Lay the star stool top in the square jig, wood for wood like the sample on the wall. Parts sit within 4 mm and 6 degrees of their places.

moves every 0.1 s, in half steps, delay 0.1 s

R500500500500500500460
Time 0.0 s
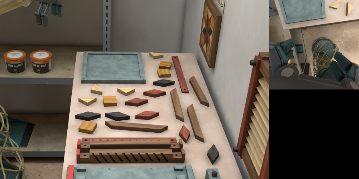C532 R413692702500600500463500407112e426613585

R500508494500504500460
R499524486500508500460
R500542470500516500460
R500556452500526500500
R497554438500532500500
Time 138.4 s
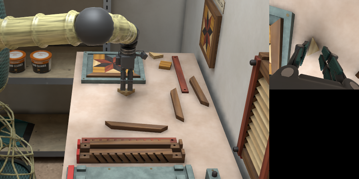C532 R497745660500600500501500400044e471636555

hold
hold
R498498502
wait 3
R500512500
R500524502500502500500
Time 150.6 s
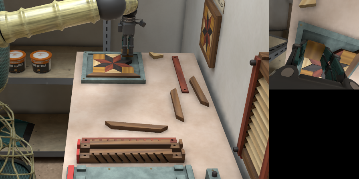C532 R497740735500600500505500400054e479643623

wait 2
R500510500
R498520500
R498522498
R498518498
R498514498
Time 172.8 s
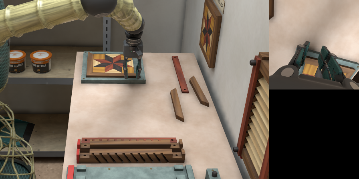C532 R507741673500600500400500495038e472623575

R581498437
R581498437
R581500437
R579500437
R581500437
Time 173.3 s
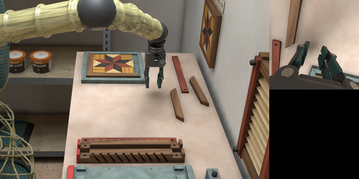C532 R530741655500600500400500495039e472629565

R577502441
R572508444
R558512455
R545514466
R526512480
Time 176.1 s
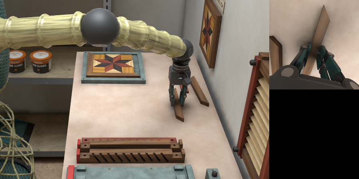C532 R549750640500600500400500495027e474639562

R498468502
R493454513
R486450525
R476456548
R464472569
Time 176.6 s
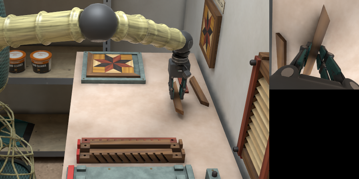C532 R548741642500600500400500496027e473635562

R457486584
R453494590
R451498592
R450500593
R450500593
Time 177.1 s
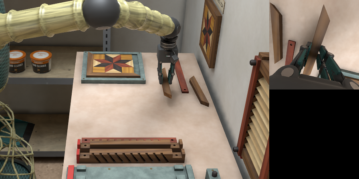C532 R537737665500600499400500495027e475630575

R451498592e505488566
R451498592e504488568
R451500592e504494568
R451500592e504500568
R451500590e502500570
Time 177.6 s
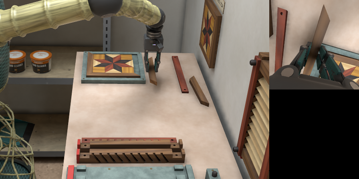C532 R523737691500600499400500495027e476627593

R453498588e498496568
R457498584e498500566
R463504567e499506554
R472512550e500510542
R485510531e498504526
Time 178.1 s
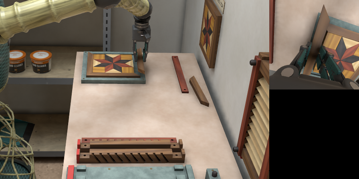C532 R511738715500600499400500495027e476628614

R493506515
R497502506
hold
hold
hold
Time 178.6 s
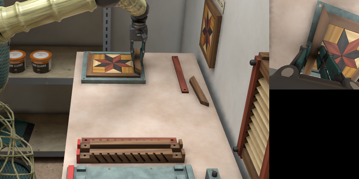C532 R509740719500600500400500495027e476628616

R498508500
R498518498
R498520498
R496516500
R494510500
R496506498
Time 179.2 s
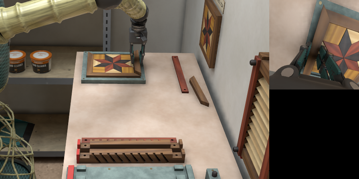C532 R508744719500600500400500495027e477631617

R498504498
R498506500
hold
R500502500
hold
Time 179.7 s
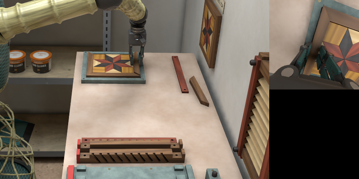C532 R508745719500600500400500495027e477631617

R500500500
hold
hold
R500500500500500500517
hold
hold
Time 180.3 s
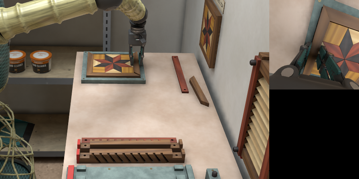C532 R508746719500600500400500495030e477631617

hold
hold
hold
R509484493500498500494
R521472484
R540474471
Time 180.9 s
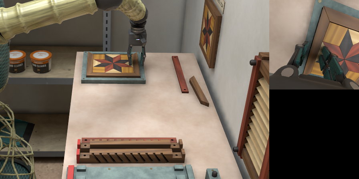C532 R509744718500600500400500495044e477631616

R555486459500498500500
R570496450500496500500
R578500445500496500500
R581500441
R580500443500498500500
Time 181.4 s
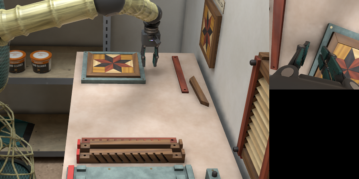C532 R527741704500600500400500492038e479635605

R580500443500496500500
R582500443
R580500443500498498500e505518484
R580500443500496498500
R582498443
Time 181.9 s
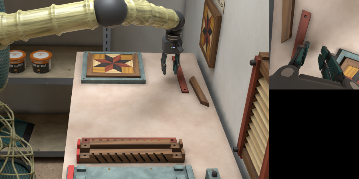C532 R547741690499600500401499490039e480640599

R579500441500498498500
R576504444500496498500
R572506450
R559512459498498500500
R546514468
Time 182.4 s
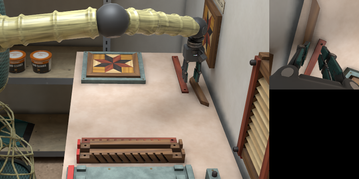C532 R569742674500600500401500487038e482649598

R527514482500498498500
R513506493
R504502498
hold
hold
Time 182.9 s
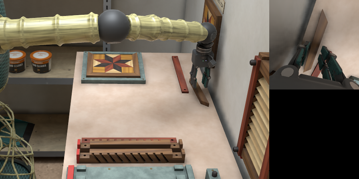C532 R576744669500600500401500485038e483654600

hold
hold
R498500502
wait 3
R498512500
R498524500
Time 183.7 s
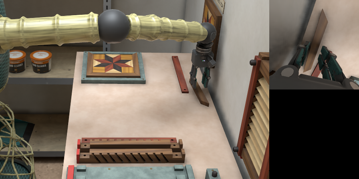C532 R576745669500600500401500485038e483654600

R500526500
R500518500
R498510502
hold
R500502500
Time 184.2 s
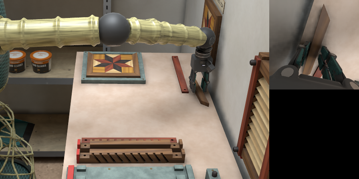C532 R575750669500600500401500485038e483657600

R500500500500500500485
R500500500
hold
hold
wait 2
R500484500
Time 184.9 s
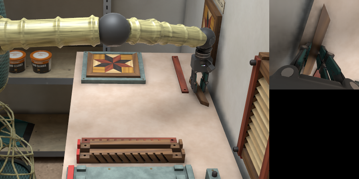C532 R575750669500600500401500485027e483657600

R496468502500498500500
R487452509500494500500
R475448518500486500500
R459458534500476500500
R442472547500470500500e494460495
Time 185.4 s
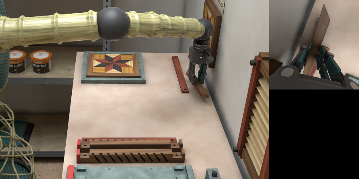C532 R570739673500600500403501475027e482649597

R426486556500468500500
R421492561500468502500
R419498563500466502500
R419500565500466502500
R417500565500468502500
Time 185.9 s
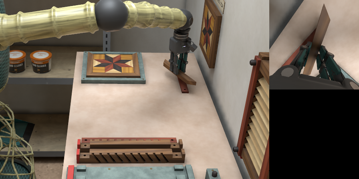C532 R549738690500600500416500445027e481642598

R417500563500468500500
R417500563500466500500
R419498565500466502500
R419498565500468502500
R419498563500468500500
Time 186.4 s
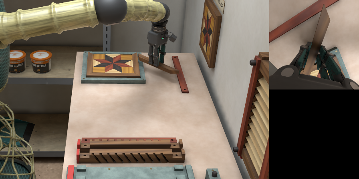C532 R526738708500600500438500422027e480638605

R417498563500466500500e493484541
R419498563500466502500e494488543
R419500565500468502500e496498545
R419500563500468500500
R417500563500466500500
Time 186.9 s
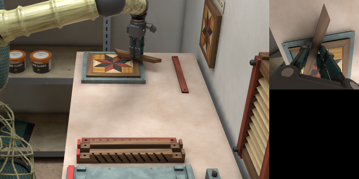C532 R504738726500600500466500406027e478636617

R419498563500466500500
R423500561500468500500
R426502556500468502500
R440504547500470502500
R455510534500476500500
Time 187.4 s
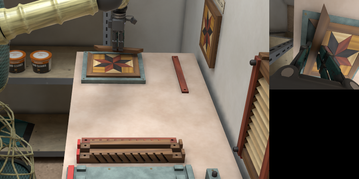C532 R483738742500600499497499400027e476637630

R472510520500484500500
R485506511500490500500
R494502504
hold
hold
